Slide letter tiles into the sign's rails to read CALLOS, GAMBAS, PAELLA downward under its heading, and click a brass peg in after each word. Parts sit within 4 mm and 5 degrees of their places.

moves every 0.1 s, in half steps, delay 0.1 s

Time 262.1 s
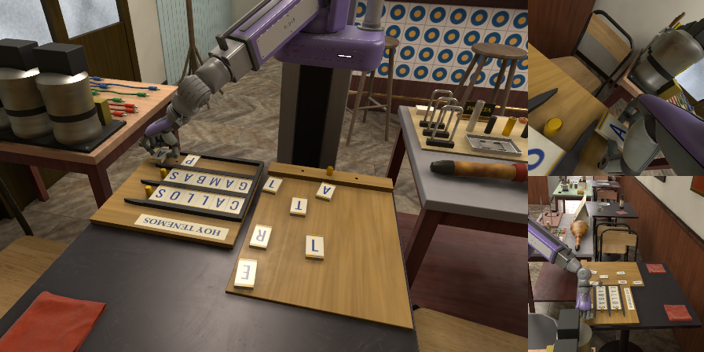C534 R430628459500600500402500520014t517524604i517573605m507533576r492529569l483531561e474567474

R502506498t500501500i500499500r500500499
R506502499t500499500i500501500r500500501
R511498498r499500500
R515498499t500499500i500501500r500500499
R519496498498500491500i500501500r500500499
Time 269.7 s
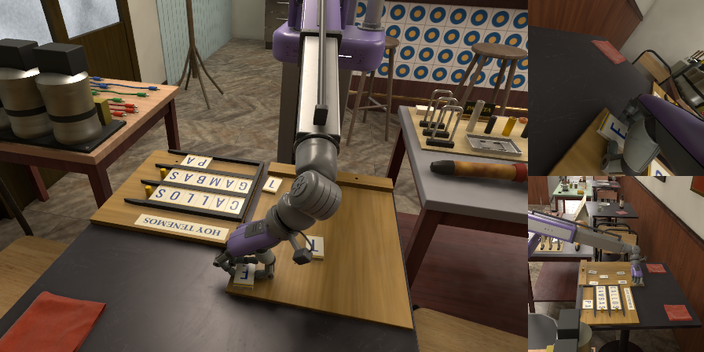C534 R495633359500600500400499509014t517524604i517573605m507533577r492529570l483531561e525575384

R502484502r500500498
R500474502
R494468507
R482460527
R468454549500502500500
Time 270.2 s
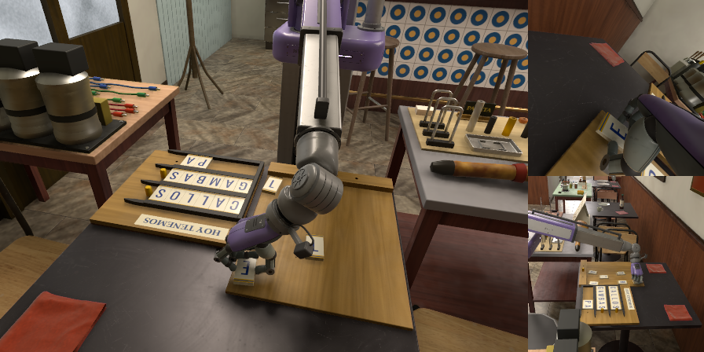C534 R495629360500600500400500509014t517524605i517573606m507533576r492529569l483531561e525571385

R450460574500504500500
R441470590
R435482599500504500500
R435492601
R435498601500504500500
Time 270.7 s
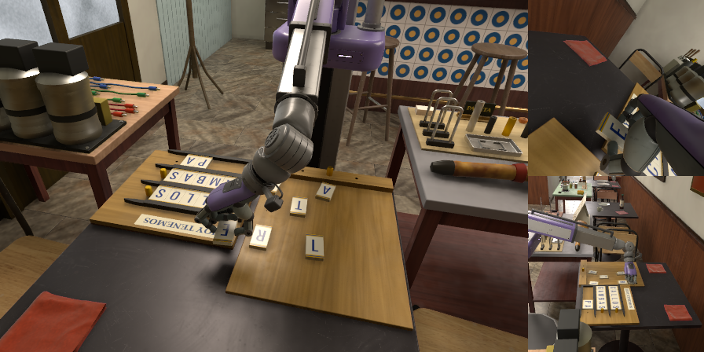C534 R482620378500600500401500511014t517524605i517573606m507533576r492529569l483531561e515563403

R435498601500504500500
R435498599
R435498599502504500500
R435498599
R435498599500504502500
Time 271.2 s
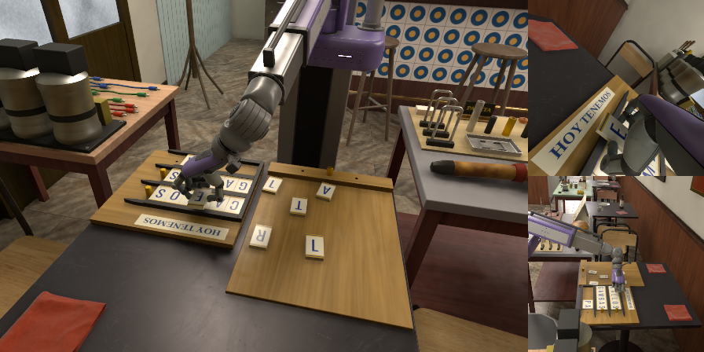C534 R466620404501600500401501514014t517524605i517573606m507533576r492529569l483531561e501562427

R435498599500504502500
R433498601
R435498599502504500500
R435498599
R435500599500504500500
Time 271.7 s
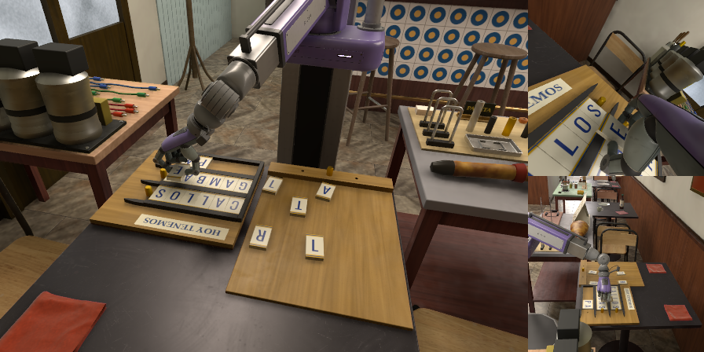C534 R449620430500600500401500517014t517524605i517573606m507533576r492529569l483531561e488561449

R435502599500504502500
R440510594500504502500
R446518583
R461524560502502500500
R477526534
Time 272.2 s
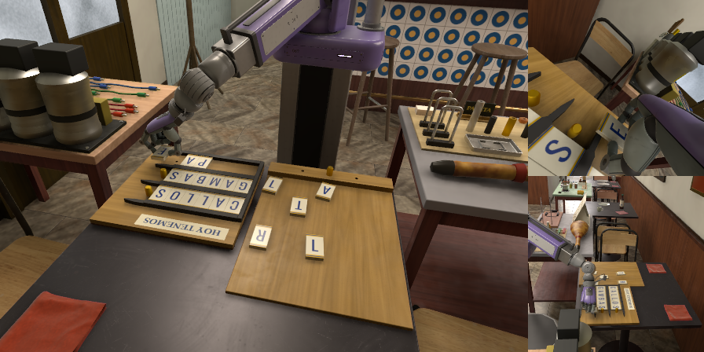C534 R433622454501600499402501520014t517524605i517573606m507533576r492529569l483531561e476563470

R489516514
hold
hold
hold
hold
hold
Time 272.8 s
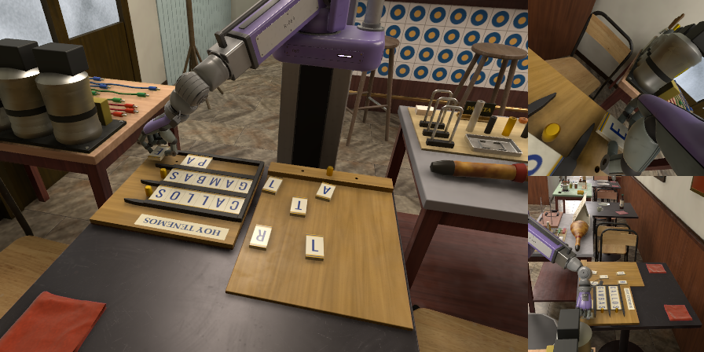C534 R429626459500600500402500520014t517524605i517573606m507533576r492529569l483531561e473566473

R502500498
hold
hold
R500500500
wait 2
R502508500
R502516502498500502500
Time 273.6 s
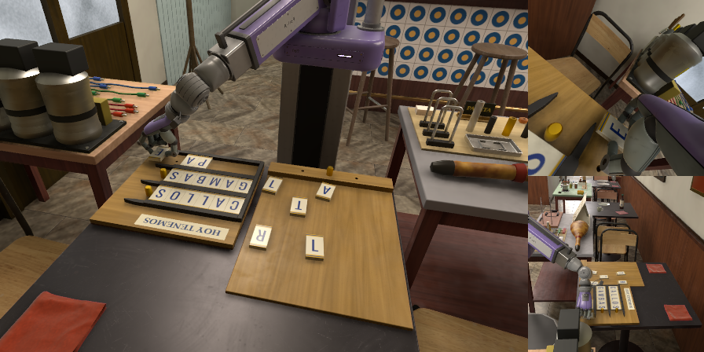C534 R430626458500600500402500520014t517524605i517573606m507533576r492529569l483531561e474566473

R502518502
R500512502i500498499
R502506498t500501500i500499500r500500499
R506502499t500499500i500501500r500500501
R513498498r499500500
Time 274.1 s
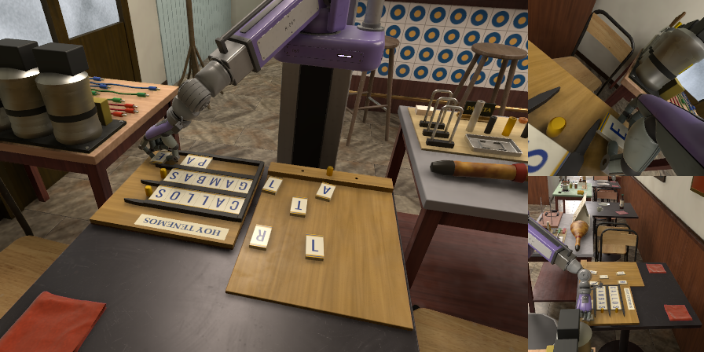C534 R430630458500600499402500520014t517524605i517573606m507533576r492529569l483531561e474569473

R515498497500500498500t500499500i500501500r500500499
R519496498498500491500t500499501i500501500r500500499
R523494498497500483500t500497501i500503500
R525492499496502479500
R527492497496502479500
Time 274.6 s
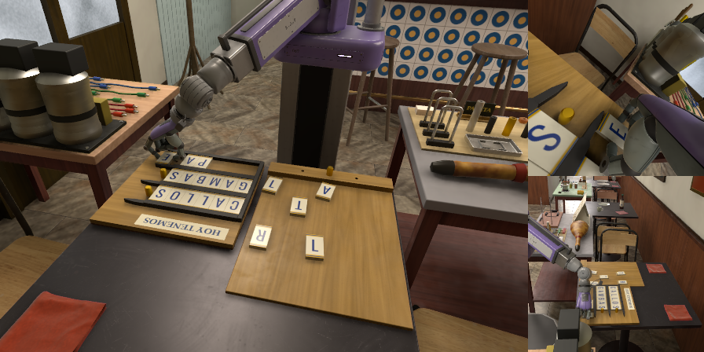C534 R435629458507600498402508520019t517521606i517576606m507533576r492529569l483531561e476567473

R544494493497500485500
R564498488
R572500486
R564500488
R538498493
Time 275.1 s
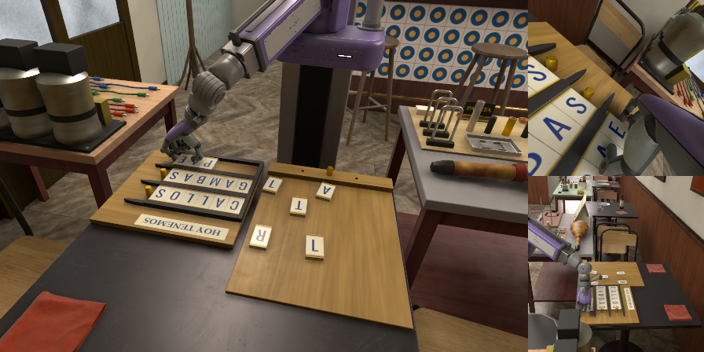C534 R450628455515599497403516521020t517520606i517578606m507533576r492529569l483531561e483564472

R513498497i499499499
hold
hold
R501484496i500499500
R501470486
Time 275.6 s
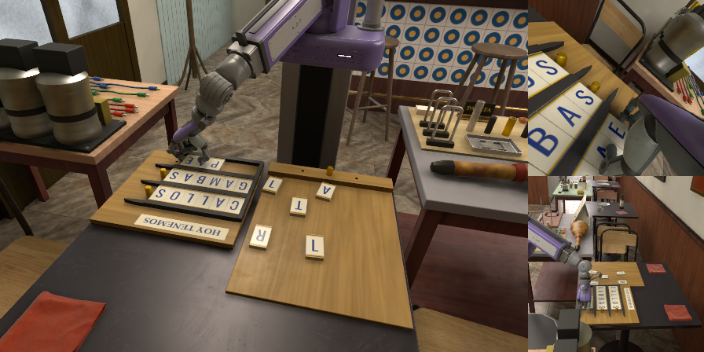C534 R453628454516599497403516521020t517520606i516577605m507533576r492529569l483531561e487564472

R501468455500502502500m500501503r500500502l500500502
R499474422t500498501i500502500m500502507r499501503l499501504
R500480400502504502500t499494503i499505504m500502508r499500504l499501505
R503486393t498491507i498509509m500502507r499501503l499501504
R510492390500504502500t499489512i499510513r500501503
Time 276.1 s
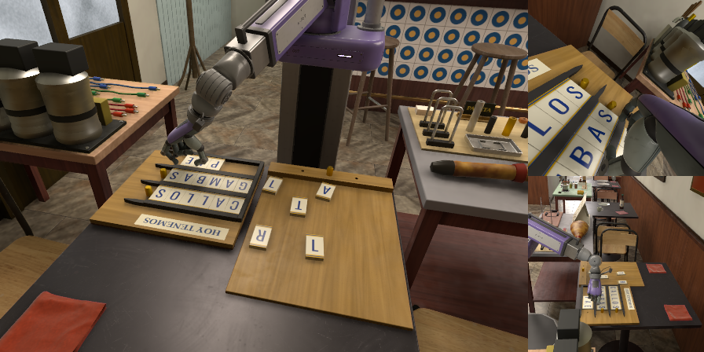C534 R453621437514599497404514523026t516516608i516580607m507535583r491530573l482532565e486560459

R516494389500504502500t499490512i500511512m500501503r500501503l500501502
R530496394499504504500t502490508i501510507r500501503l500501502
R548498406499504504500t502493504l501500504
R573498433499506504500t502495502
R595498464502506502500
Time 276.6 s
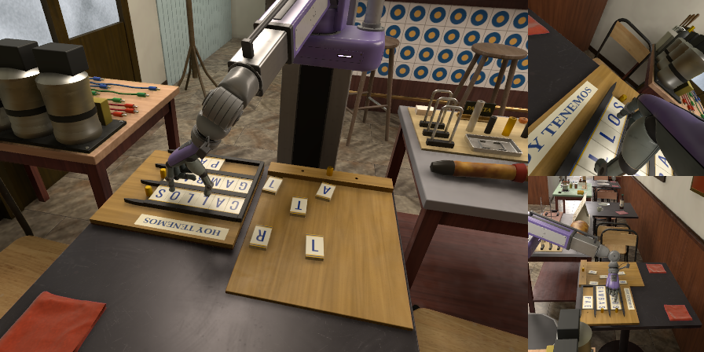C534 R461621410511599497404511527049t517502621i516595621m507536586r491531577l482532569e491560432

R606498501502504502500t500499500
R605498527500504502500t498500500
R601500547500504502500
R599500555
R598502561502502500500
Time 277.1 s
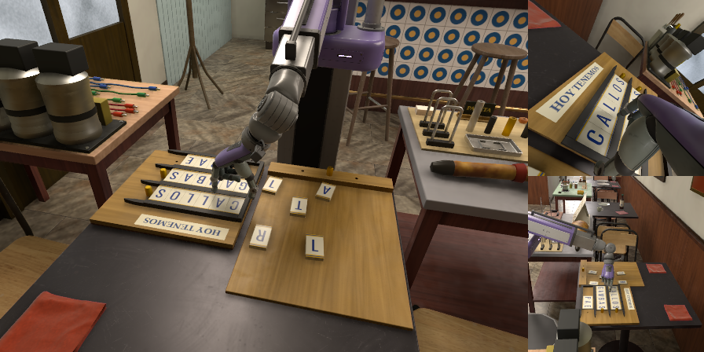C534 R487621413507600497405508531050t516500622i516595621m507536586r491531578l482532570e514560432

R593504564502504500500
R585504562
R576506558502502500500
R558508544
R537508530
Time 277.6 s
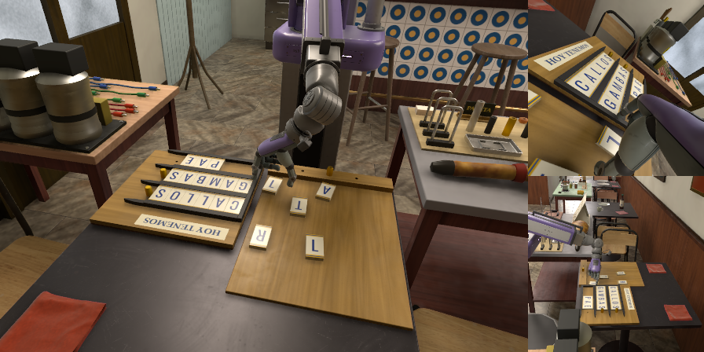C534 R510622428505600498406506533050t515500622i516595621m507536586r491531578l482532570e535561446

R517506516
hold
R500500502
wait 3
R498498502
hold
hold
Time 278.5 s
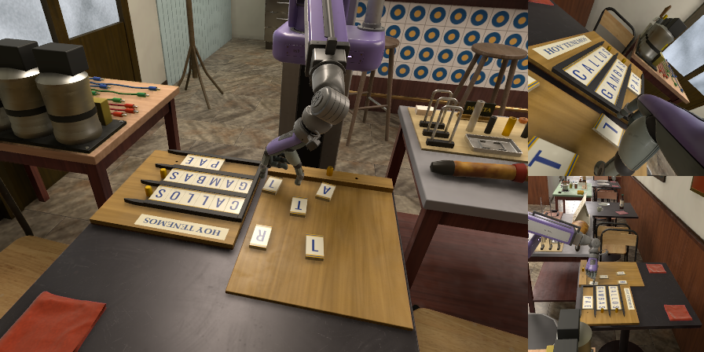C534 R513623431506600498406506533050t515500622i516595621m507536586r491531578l482532570e539562449

hold
R500508502500502500500
R500518502
R500520500
R500516500
R504510499
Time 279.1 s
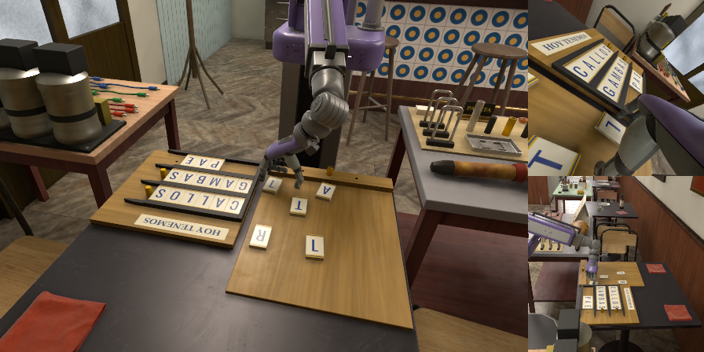C534 R513626431506600498406506534050t515500622i516595621m507536586r491531578l482532570e539564449

R511504498
R517500495
R520500494
R520500494
R518498493
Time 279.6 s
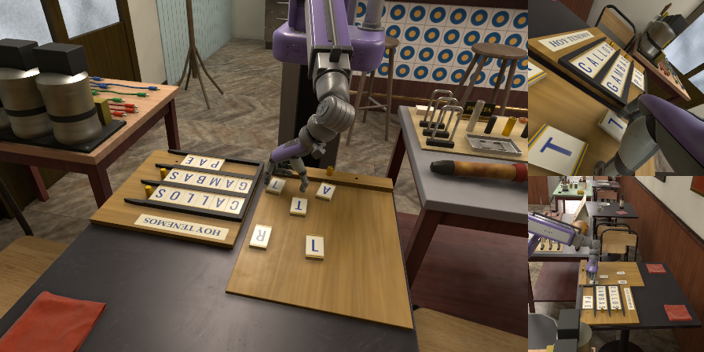C534 R517628429506600498406506534051t515500622i516595621m507536586r491531578l482532570e541566448

R511492496
R502486500t499501500i499496500
R495484503t499504499i499490493
R491484502t500507495i500487488
R491490504500500502500t500511488i501488485
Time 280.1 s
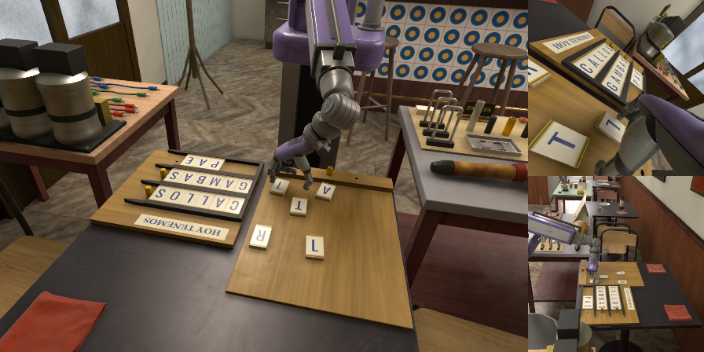C534 R519625429506600498406506534045t515502622i515588619m507536586r491531578l482532570e543564447

R491496506499500504500t501510487i502491489
R491502506501500504500t501510489i501496495
R489502504501500504500t501506494i501497498
R489502504501500504500t500505497
R491500506501500504500t500502499i500497499
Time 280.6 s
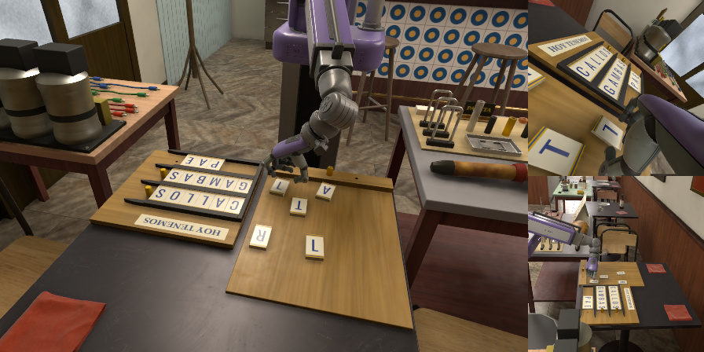C534 R516625430503600499406503534024t516517607i517577605m507536586r491531578l482532570e542564448

R491500506t500503500i500496499m500499497r500499496l501500498
R491502506502500502500t500501500i500499500m499500500r500500499l500501501
R493502505502500502500i500502500r500501500
Rt500500499m500501502r500500501
hold
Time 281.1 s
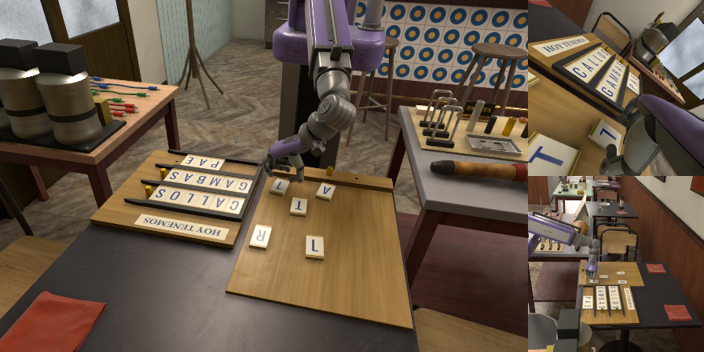C534 R514625431500600500406500534021t516520606i517575605m506536586r491532578l482532570e542565448

hold
R498518502500498500500
R498536502
R498536500500498500500
R498526500
R498516502
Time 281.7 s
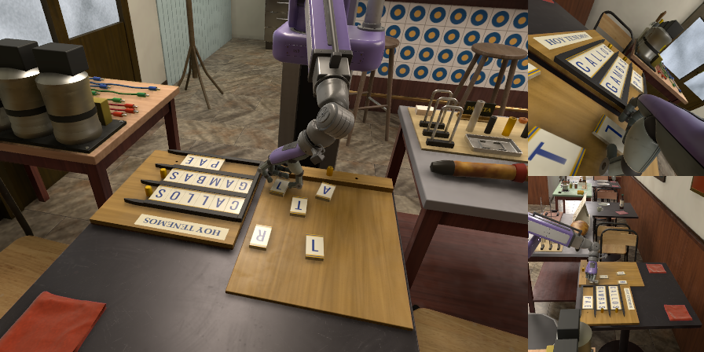C534 R514631431500600500406500533022t516520605i517577605m507536587r491531578l482532570e542570448

R500510502
R500506502
Rt501501499i500499500
Rt501504499i500496501
R498504502
Rt500505499i500496501
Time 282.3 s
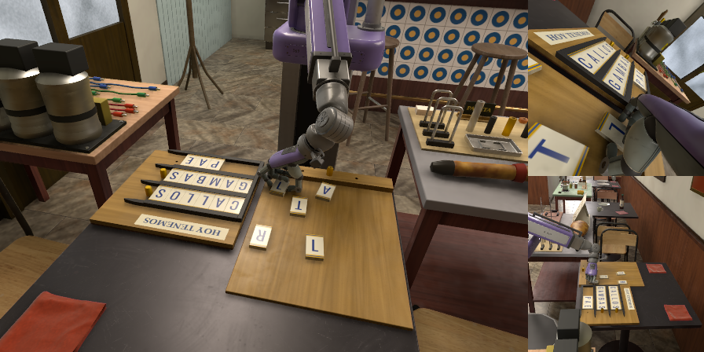C534 R514633431500600500405500533020t517521605i517576604m507536587r491531578l482532570e542571448

Rt500504500i500496501
Rt500501500i501496501
R502504500i500498500m500500499r500500499l501500500
Rt500501499i500497499m500498496r500499496l501499496
hold
R502502500t500502499i500496499m500498496r500499496l501499496
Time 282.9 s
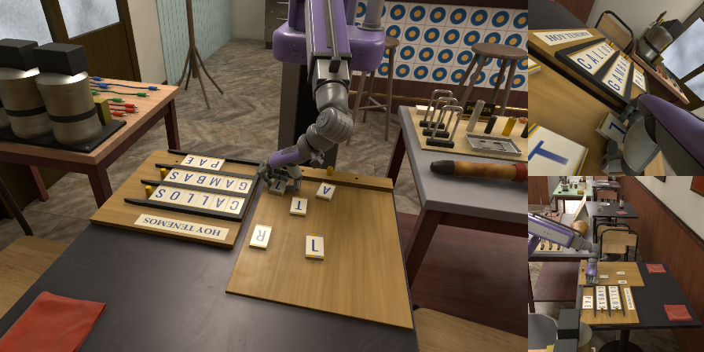C534 R514633431499600500405499533016t517524604i517574605m507536586r492531578l482532570e542572448

Rm500498496r500499496l501499496
R500500500m500498496r500499496
Rm500499496r500499496l501500497
Ri500497500m500500497r500499496l501500498
Rm500500497
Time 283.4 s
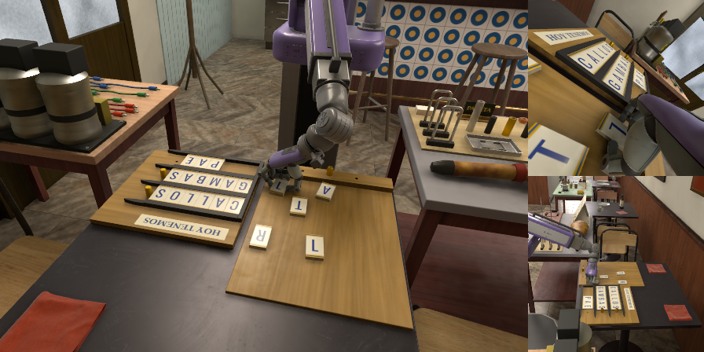C534 R514633431500600500405500533014t517524604i517573604m507533578r492529571l483531563e542572448

hold
R500492502
R500484502
R498476500500498500500t501503499m500500499r500500498
R492470498500496500500
R477466493500486500500
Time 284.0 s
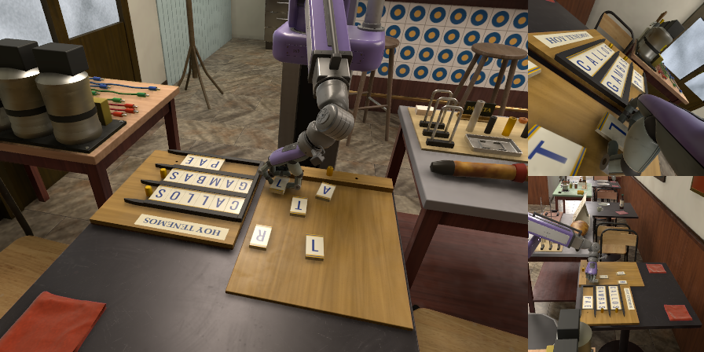C534 R514630431500600500405500532014t517524604i517573605m507533576r492529570l483531562e542569448

R462466486500476500500
R449470479498466500500
R441474478498460500500
R437482477500458500500
R437486477500460502500
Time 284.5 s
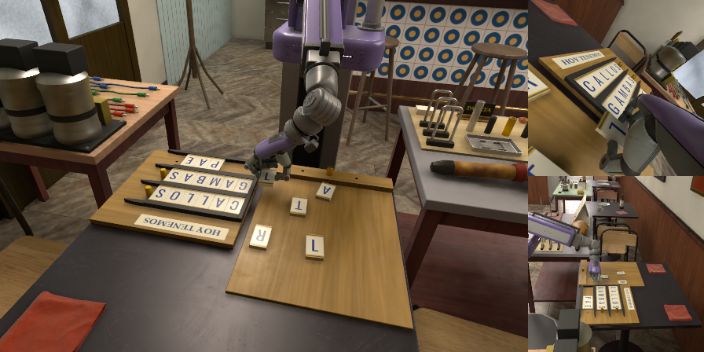C534 R504623427501600500400501510014t518524604i517573605m507533576r492529569l483531561e534562451

R439490479498460502500
R438492481498458502500
R440496482498458500500
R440498482498458500500
R442500484498460502500
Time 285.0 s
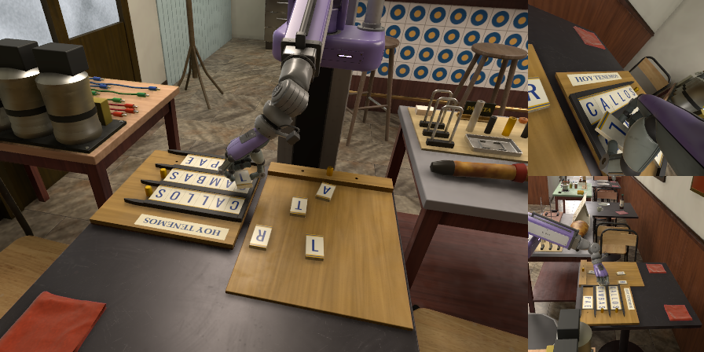C534 R489620421501600500404501473014t518524604i517573605m507533576r492529569l483531561e520560455

R444500485500460502500
R446500487500458502500
R447498489498458500500
R449498492498460500500
R448498494498460500500
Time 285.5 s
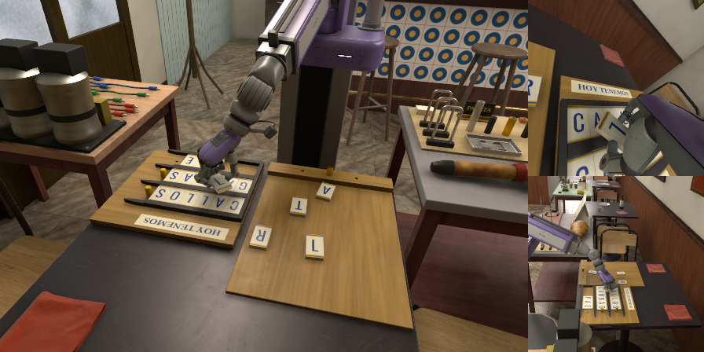C534 R475620417500600500420501440014t518524604i517573605m507533576r492529569l483531561e504561458

R450500496498458500500
R451498498500458502500
R453498501500458502500
R456498503500458500500
R458498508498458500500
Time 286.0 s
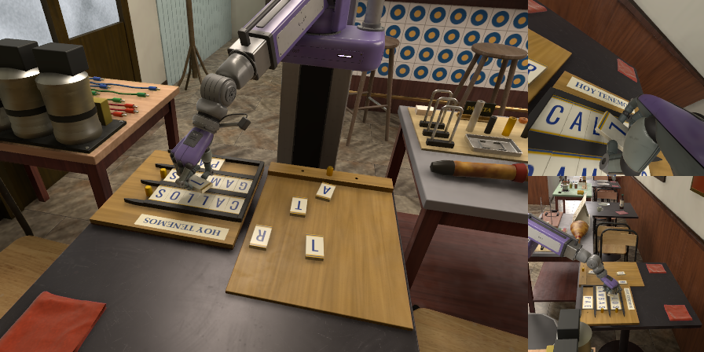C534 R462620416500600500447500415014t518524604i517573605m507533576r492529569l483531561e487561461

R460498508498458500500
R463498511500460500500
R465500513500458502500
R466500518500458502500
R465500520500458500500
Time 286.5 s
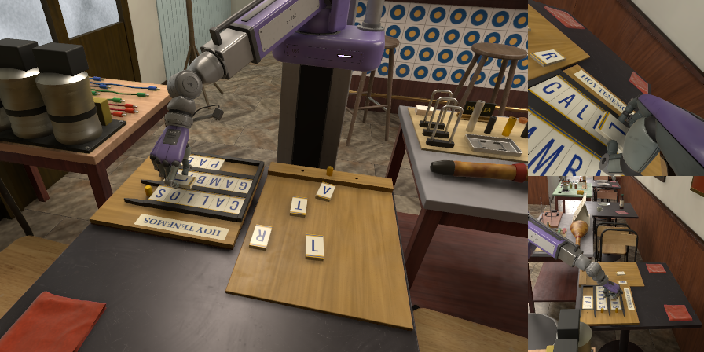C534 R452620418500600500481500402014t518524604i517573605m507533576r492529569l483531561e469562464

R467498522500458500500
R469498522500458500500
R472498525500460500500
R474498529500460500500
R477498532500460500500
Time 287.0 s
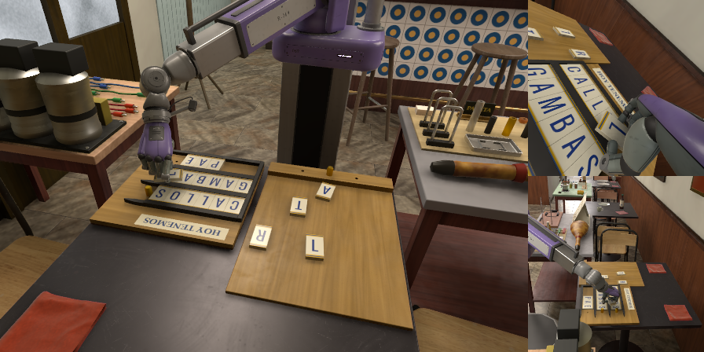C534 R443620424500600499518499402014t518524604i517573605m507533576r492529569l483531561e453562466

R477500534502458500500
R479500534502458498500
R478498536500458498500
R480498539500460500500
R481498541502460500500
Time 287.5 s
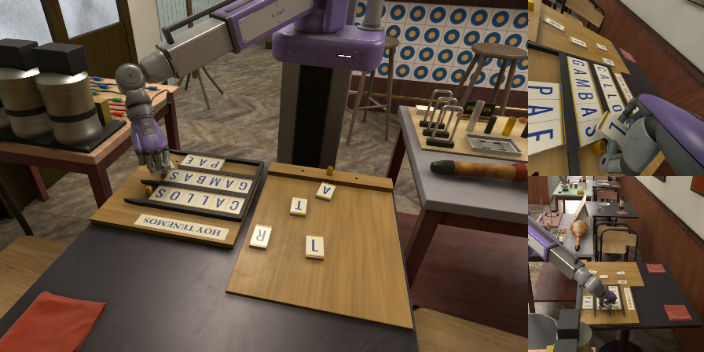C534 R438620432500600499553499415014t518524604i517573605m507533576r492529569l483531561e439563468

R483500543502460500500
R485500544500460500500t499503500i500496499r500501498l501500500
R487500544500458500500
R487500546502458500500
R487504546502460500500
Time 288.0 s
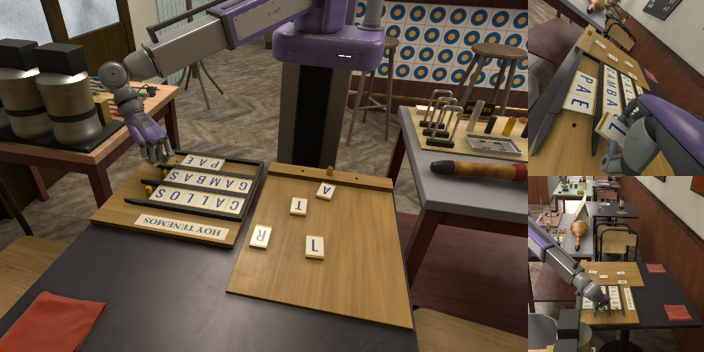C534 R433621443500600499580499440014t517524604i517573605m507533576r492529569l483531561e429563471

R486508548502460500500
R488514547502460498500
R489516543502464498500
R492520531502474500500
R496520520502484500500
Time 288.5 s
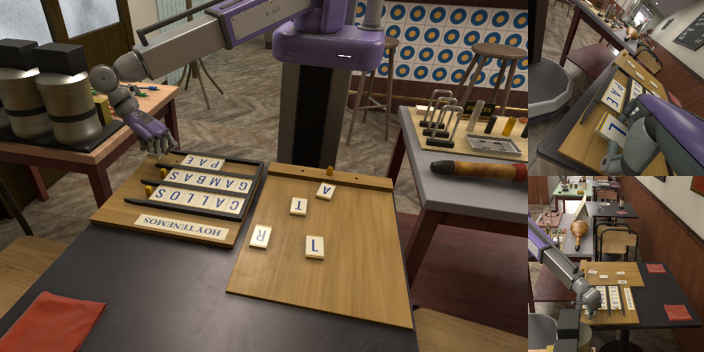C534 R430623455501600499596499472014t516524605i517573605m507533576r492530569l483530561e423566472

R500514510502492500500
R501504504500496500500
hold
hold
hold
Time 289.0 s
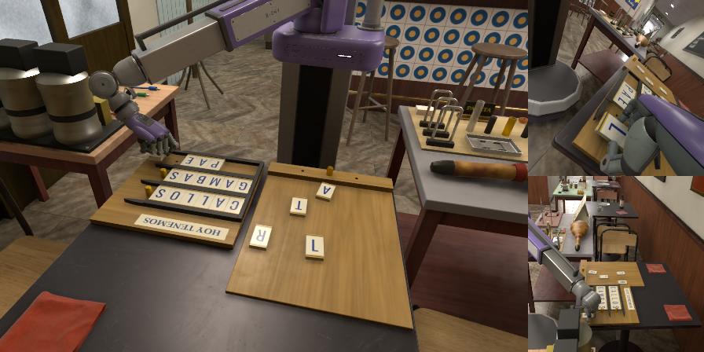C534 R429626458500600500598499480014t516524605i517573605m507533576r492530569l483530561e422568472

hold
hold
R502498498
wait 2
Rt501504499
hold
R501498504
R501498506500502502500
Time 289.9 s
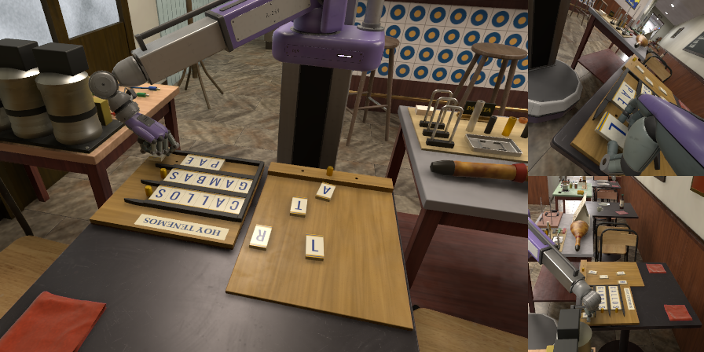C534 R430626458500600500598500480014t517524605i517573605m507533576r492530569l483530561e422568472

R501504506
R501512504
R500516502
R500516500
R502510500t500502499i500499499
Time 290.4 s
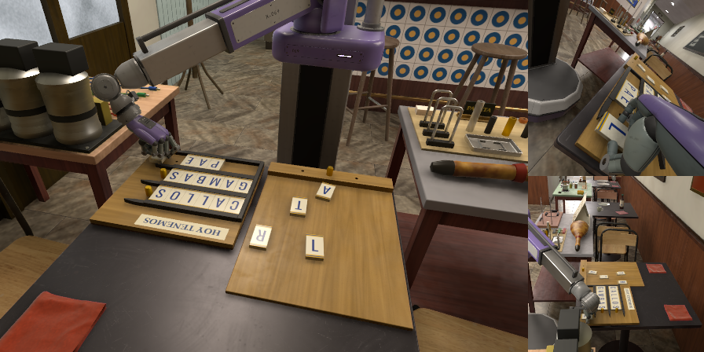C534 R429629459500600500598500479014t517524605i517573605m507533576r492530569l483530561e422570473

R504502499t499500500i500499500r500500499l500500499
R509498498t500499500i500501500r500500499l500500499
R513498497r500500501l500500501
R519496498499500494500t500499501i500501500r500500501l500500501
R521494496497500485500t500499501i500502500
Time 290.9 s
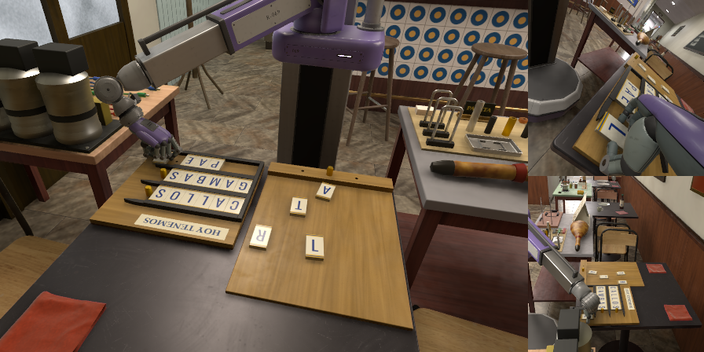C534 R431630458500600500598500479016t517523605i517574605m507533576r492530569l483530561e424571473

R522492494495500476500t500498501r500500499
R522492494495500473500
R534494493496500479500
R557498489
R572498486
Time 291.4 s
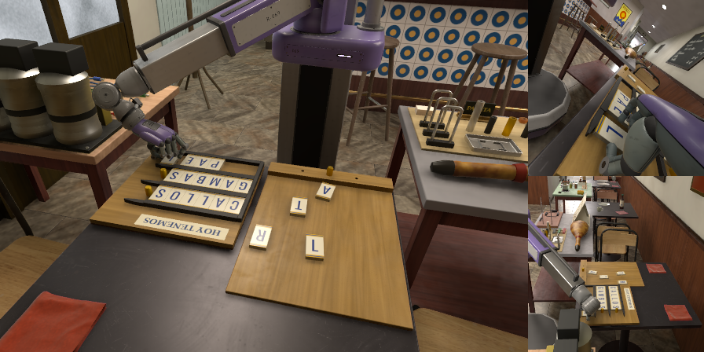C534 R439628456518598496596482479019t517521606i517576605m507533576r492530569l483530561e422575472

R572498486
R553498490
R526500495
R506500499
hold
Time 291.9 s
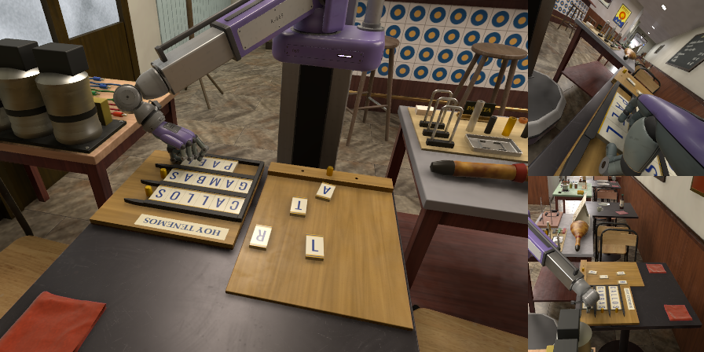C534 R452628453518598496596482479019t517521606i517576605m507533576r492530569l483530561e435575471

hold
R503482496
R510466490
R535462468500498502500
R560468445501498504500t500499500m500501504r499500503l500501502
R576480428501498504500m500502508l500501504
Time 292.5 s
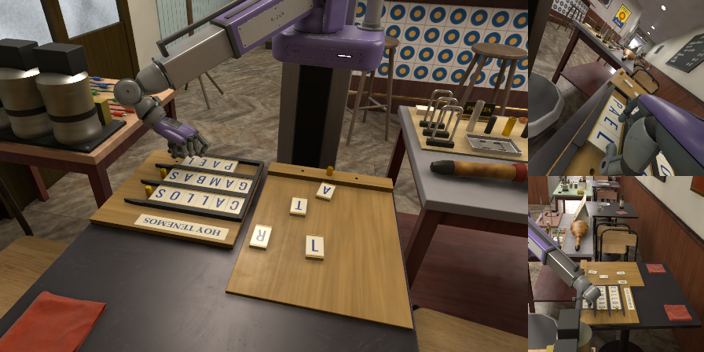C534 R455623451518598496596482480019t517521606i517576605m507533576r492530569l483530561e438570468

R581490421501498504500m500503508l500501505
R584496419501498506500m500502507r500501503l500501505
R586498419499498506500r500501503l500501504
R586498417499498504500m500501503r500501503
R584498419499498504500r500501503l500501502
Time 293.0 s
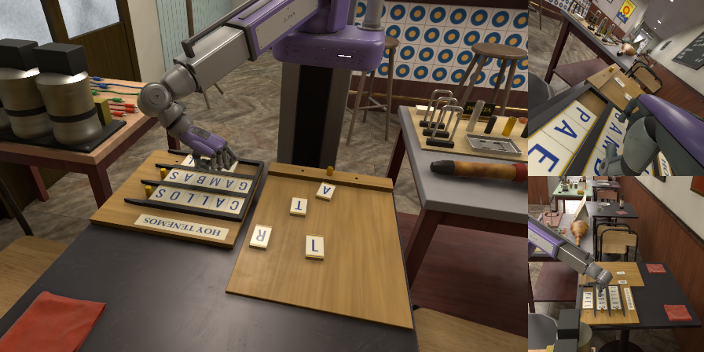C534 R476621431512599498598488482021t517520606i517576605m507535585r492530574l482532566e458566450

R584500419499498506500l500501502
R584500419499496506500r500500502
R584498419499496504500l500500503
R586498417499498504500
R586500417499498504500
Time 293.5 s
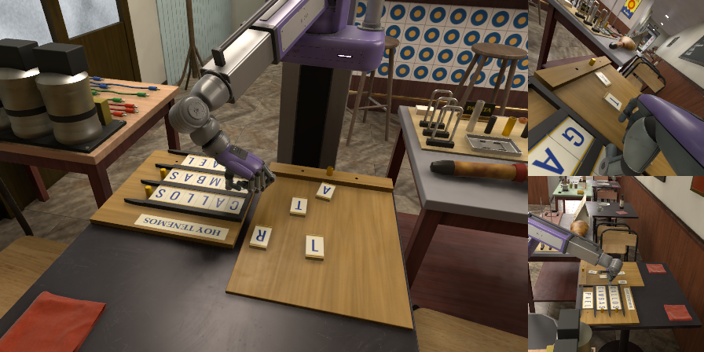C534 R497621409507600500599493485022t517519606i517576605m507536587r492531578l482533569e478565431

R584500419499498506500
R584500419499498506500
R583502421499498504500
R579512424499498504500
R569522432499498504500
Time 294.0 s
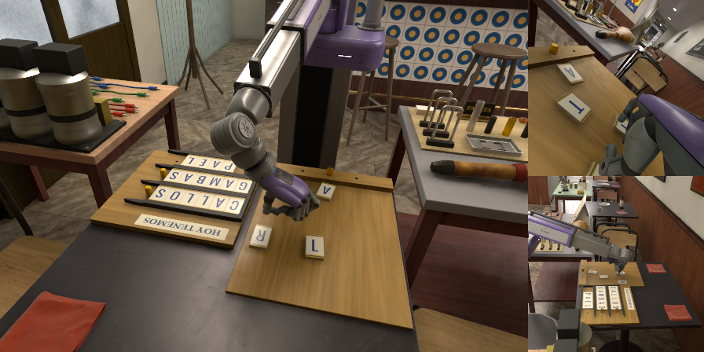C534 R519621388502600501599498487022t517519606i517576605m507536587r492531578l482532571e498564411

R546528454
R526528475
R510518490
hold
hold
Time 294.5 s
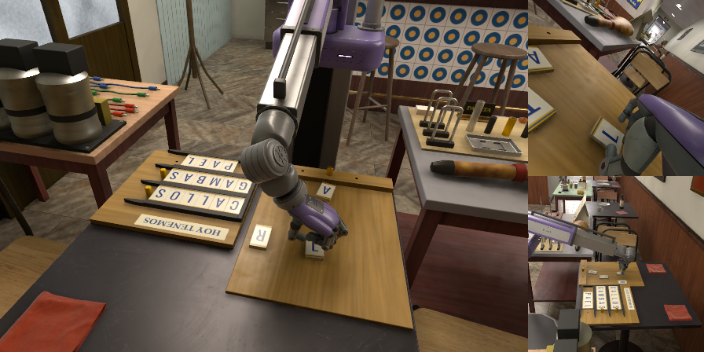C534 R530628377500600501599500488022t517519606i517576605m507536587r492531578l482532571e508570400

hold
R498498502500500502500
R498500502
R500508502
R499518504498500500500
R497522504
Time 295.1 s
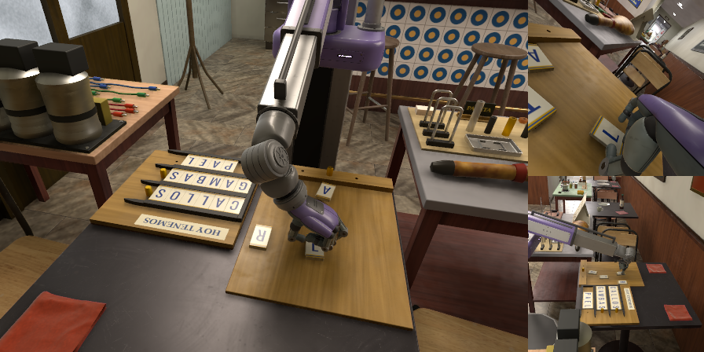C534 R530628377499600500599501488022t517519606i517576605m507536587r492531578l482532571e508570400

R498520502
R500516502
R500510502
R500506502
Rt500502499i500499500
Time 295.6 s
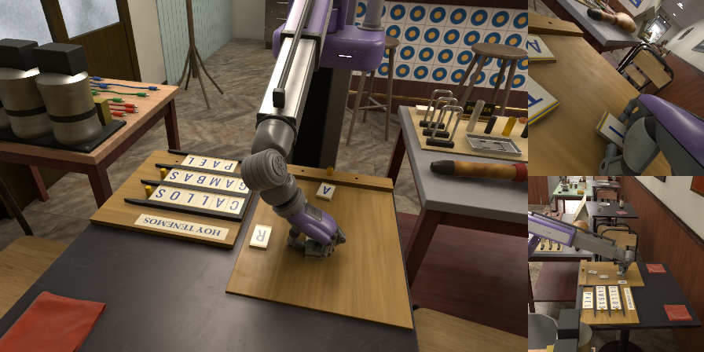C534 R530633377500600500599500488022t517520606i517576605m507536587r492531578l482532571e508574400

Rt500504499i500496501
R500504502
Rt501505499
Ri501496500
Rt500499500i500500501
